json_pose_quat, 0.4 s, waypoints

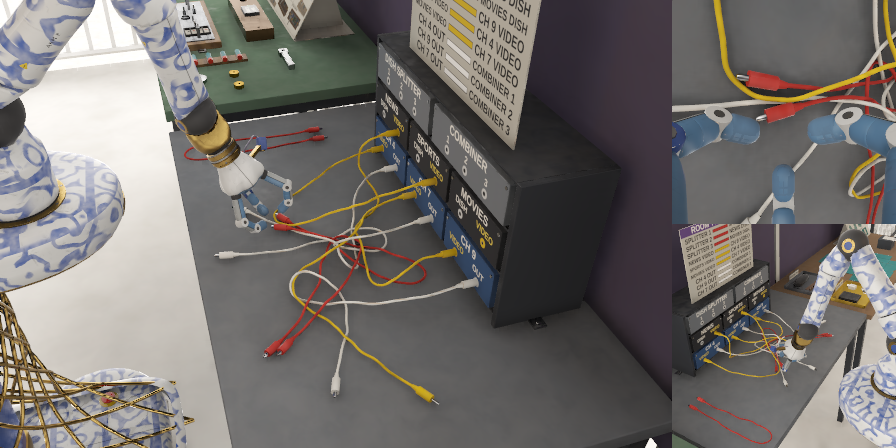R 497 -42 858, 45 -19 -87, 19 -93 30, 40, tips 0 -28 133, 24 14 133, -24 14 133. Base. Camera 318 -1071 1628, 23 76 -60, 96 -29 -1
{"arm": {"position": [0.497, -0.042, 0.858], "rotation": [0.129, 0.959, 0.130, 0.215], "gripper": 0.040, "thumb": [0.000, -0.028, 0.133], "index": [0.024, 0.014, 0.133], "middle": [-0.024, 0.014, 0.133]}, "base": [0.000, 0.000, 0.000]}

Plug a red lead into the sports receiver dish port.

{"arm": {"position": [0.498, -0.045, 0.842], "rotation": [0.124, 0.959, 0.140, 0.214]}}
